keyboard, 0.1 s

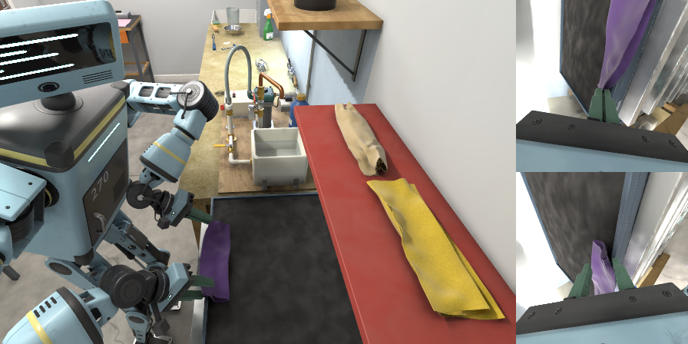R -132 706 351, 64 70 32, -62 72 -32, 38. L -150 707 571, 82 57 5, -57 82 -3, 2. Base. Camera 746, 0 67 74, 100 0 0

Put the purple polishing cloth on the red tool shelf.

R> d1 L> x1
